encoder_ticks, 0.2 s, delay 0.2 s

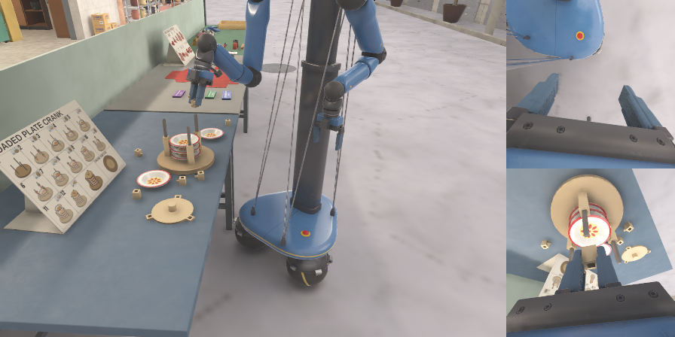R joints -3 1 130 3 -107 -4, 474 -184 233, 40 7 -91, -16 99 1, 22. L joints 1 -54 134 0 -80 -1, 114 215 63, 0 0 -100, 0 100 0, 94. Torso joints 717. Base. Camera 1274 859 681, -64 -58 -50, -68 73 1
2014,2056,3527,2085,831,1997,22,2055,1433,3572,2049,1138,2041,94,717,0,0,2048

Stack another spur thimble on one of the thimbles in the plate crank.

2018,2045,3519,2081,849,1992,16,2051,1433,3572,2048,1139,2045,94,717,0,0,2048
